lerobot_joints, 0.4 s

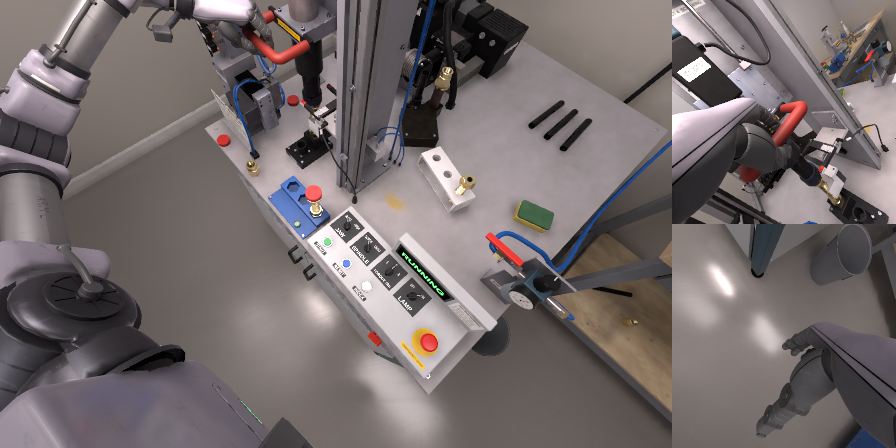R joints -29 11 63 0 -40 0, 12 -411 588, -67 -19 -72, 74 -5 -67, 96, tips 15 -12 123, 26 106 124, 5 106 125, -16 106 122, -40 102 103. L joints 22 75 92 113 -65 -44, 530 506 1236, 32 -22 -92, -67 64 -38, 0, tips 18 -50 120, 22 -61 123, 5 -39 119, -12 -47 60, -28 -40 51. Torso joints 547. Base. Head 40 68. Camera 205 37 1636, 29 24 -93, 64 -77 0
{"right_j1.pos": -28.6, "right_j2.pos": 11.4, "right_j3.pos": 63.2, "right_j4.pos": -0.4, "right_j5.pos": -40.5, "right_j6.pos": 0.4, "right_grip.pos": 100, "right_thumb_x.pos": 15.0, "right_thumb_y.pos": -12.1, "right_thumb_z.pos": 123.0, "right_index_x.pos": 25.9, "right_index_y.pos": 105.5, "right_index_z.pos": 124.4, "right_middle_x.pos": 5.0, "right_middle_y.pos": 106.4, "right_middle_z.pos": 125.3, "right_ring_x.pos": -16.1, "right_ring_y.pos": 106.3, "right_ring_z.pos": 121.7, "right_little_x.pos": -39.7, "right_little_y.pos": 102.1, "right_little_z.pos": 103.1, "left_j1.pos": 21.8, "left_j2.pos": 75.2, "left_j3.pos": 91.8, "left_j4.pos": 112.6, "left_j5.pos": -64.5, "left_j6.pos": -43.5, "left_grip.pos": 0, "left_thumb_x.pos": 17.8, "left_thumb_y.pos": -50.4, "left_thumb_z.pos": 120.0, "left_index_x.pos": 21.8, "left_index_y.pos": -61.2, "left_index_z.pos": 122.7, "left_middle_x.pos": 5.0, "left_middle_y.pos": -38.5, "left_middle_z.pos": 118.8, "left_ring_x.pos": -12.0, "left_ring_y.pos": -46.8, "left_ring_z.pos": 60.3, "left_little_x.pos": -27.7, "left_little_y.pos": -39.9, "left_little_z.pos": 50.6, "t1.pos": 547.4, "forward.pos": 0.0, "left.pos": 0.0, "turn_left.pos": 0.0, "pan.pos": 39.7, "tilt.pos": 68.2}

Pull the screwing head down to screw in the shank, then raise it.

{"right_j1.pos": -28.6, "right_j2.pos": 11.4, "right_j3.pos": 63.2, "right_j4.pos": -0.4, "right_j5.pos": -40.5, "right_j6.pos": 0.4, "right_grip.pos": 100, "right_thumb_x.pos": 15.0, "right_thumb_y.pos": -12.0, "right_thumb_z.pos": 123.1, "right_index_x.pos": 25.9, "right_index_y.pos": 105.4, "right_index_z.pos": 124.4, "right_middle_x.pos": 5.0, "right_middle_y.pos": 106.3, "right_middle_z.pos": 125.3, "right_ring_x.pos": -16.1, "right_ring_y.pos": 106.2, "right_ring_z.pos": 121.8, "right_little_x.pos": -39.7, "right_little_y.pos": 102.0, "right_little_z.pos": 103.2, "left_j1.pos": 18.8, "left_j2.pos": 75.2, "left_j3.pos": 90.3, "left_j4.pos": 116.0, "left_j5.pos": -62.7, "left_j6.pos": -45.1, "left_grip.pos": 0, "left_thumb_x.pos": 20.3, "left_thumb_y.pos": -74.8, "left_thumb_z.pos": 105.5, "left_index_x.pos": 20.8, "left_index_y.pos": -52.9, "left_index_z.pos": 120.1, "left_middle_x.pos": 5.0, "left_middle_y.pos": -33.0, "left_middle_z.pos": 115.0, "left_ring_x.pos": -11.7, "left_ring_y.pos": -44.8, "left_ring_z.pos": 59.7, "left_little_x.pos": -27.4, "left_little_y.pos": -39.6, "left_little_z.pos": 50.7, "t1.pos": 546.1, "forward.pos": 0.0, "left.pos": 0.1, "turn_left.pos": 0.0, "pan.pos": 39.5, "tilt.pos": 68.1}
